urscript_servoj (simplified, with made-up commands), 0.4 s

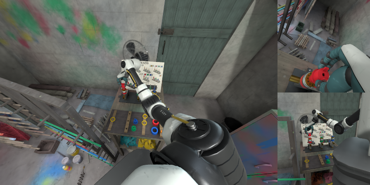R joints 44 22 71 40 -87 -36, 610 -344 1011, -1 0 -100, 84 54 -1, 23, tips 15 27 124, 24 64 125, 6 66 125, -10 43 56, -22 42 51. Torso joints 433. Base. Head -40 45. Camera 57 -56 1538, 54 -45 -71, -64 -77 0
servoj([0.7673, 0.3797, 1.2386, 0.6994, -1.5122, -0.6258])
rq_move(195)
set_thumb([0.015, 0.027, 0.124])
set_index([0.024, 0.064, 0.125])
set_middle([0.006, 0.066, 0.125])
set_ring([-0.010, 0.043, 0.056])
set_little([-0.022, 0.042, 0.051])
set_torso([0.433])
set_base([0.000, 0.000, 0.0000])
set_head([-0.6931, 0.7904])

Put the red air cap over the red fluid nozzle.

servoj([0.7662, 0.3800, 1.2210, 0.7016, -1.4893, -0.6406])
rq_move(235)
set_thumb([0.016, 0.042, 0.120])
set_index([0.023, 0.056, 0.123])
set_middle([0.006, 0.059, 0.123])
set_ring([-0.010, 0.044, 0.056])
set_little([-0.021, 0.041, 0.052])
set_base([0.000, 0.000, -0.0004])
